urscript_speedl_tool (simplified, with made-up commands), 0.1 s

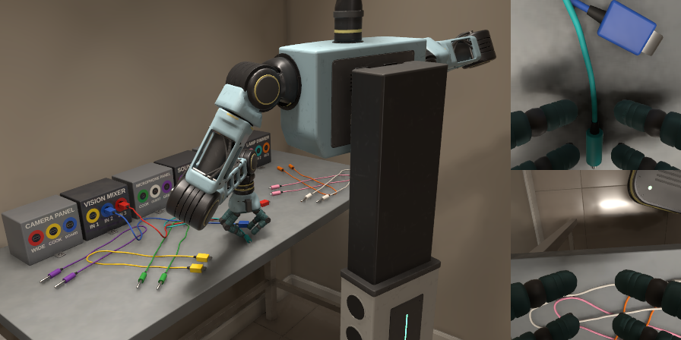R 364 501 1564, 0 100 0, -68 0 -73, 24, tips 19 -20 109, 19 20 109, -19 20 109, -19 -20 109. L -53 635 1254, 0 100 0, 94 1 33, 23, tips 19 19 109, 19 -20 109, -19 -19 109, -19 19 109. Base. Camera 641, -1 33 94, 100 4 0

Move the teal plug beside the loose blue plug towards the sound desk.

right: speedl(in_tool([0.000, 0.000, 0.000, 0.00, 0.00, 0.00]), a=5)
right: rq_move(200)
right: set_thumb([0.000, 0.000, 0.000])
right: set_index([0.000, 0.000, 0.000])
right: set_middle([0.000, 0.000, 0.000])
right: set_ring([0.000, 0.000, 0.000])
left: speedl(in_tool([0.000, -0.002, 0.015, 0.00, 0.00, 0.00]), a=5)
left: rq_move(224)
left: set_thumb([0.000, 0.000, 0.000])
left: set_index([0.000, 0.000, 0.000])
left: set_middle([0.000, 0.000, 0.000])
left: set_ring([0.000, 0.000, 0.000])
set_base([0.000, 0.000, 0.00])
